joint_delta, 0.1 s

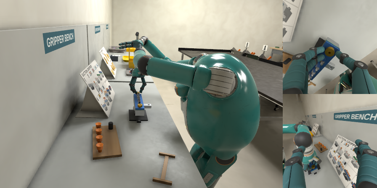R joints 53 59 9 79 -54 85 -140, 523 -285 379, 24 96 -13, 97 -24 3, 126, tips 0 -75 146, 12 74 147, -12 74 147. L joints 108 6 -72 62 -88 100 -57, 427 -131 128, -3 15 -99, -71 -70 -9, 28, tips 0 23 146, 12 -22 146, -12 -21 146. Torso joints 469. Base. Camera 222 1000 536, 15 -93 -35, -98 -18 5

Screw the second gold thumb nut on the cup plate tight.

L495497508499489506775501t500500500i500500500m500500500 B500500500
